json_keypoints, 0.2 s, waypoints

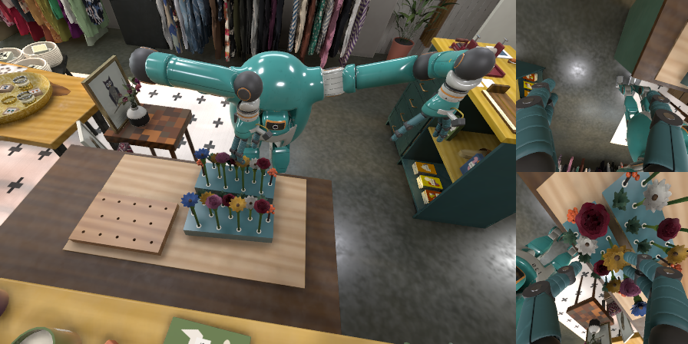R 403 -139 256, 0 0 -100, 76 -65 -1, 60, tips 0 -38 146, 12 39 147, -12 39 148. L 425 395 324, 0 0 -100, 0 -100 0, 126, tips 0 75 145, 12 -74 147, -12 -74 147. Base. Camera 924 -177 823, -61 9 -79, 9 100 5
{"right": {"points": [403.7, -139.0, 375.5, 373.0, -112.4, 255.7, 433.6, -164.7, 255.3], "thumb": [0.0, -38.2, 145.8], "index": [11.5, 38.7, 147.4], "middle": [-11.5, 39.2, 148.3]}, "left": {"points": [425.0, 395.1, 444.4, 425.3, 322.3, 324.3, 425.0, 468.4, 324.6], "thumb": [0.0, 75.1, 145.4], "index": [11.5, -74.1, 146.5], "middle": [-11.5, -74.1, 146.5]}, "base": [0.0, 0.0, 0.000]}

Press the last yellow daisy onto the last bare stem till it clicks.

{"right": {"points": [417.6, -151.1, 371.5, 389.0, -126.0, 251.8, 445.2, -174.6, 251.3], "thumb": [0.0, -34.2, 144.8], "index": [11.5, 34.7, 146.4], "middle": [-11.5, 35.2, 146.3]}, "left": {"points": [425.8, 394.5, 443.8, 425.9, 321.8, 323.6, 425.6, 467.9, 324.0]}, "base": [0.0, -0.1, 0.000]}
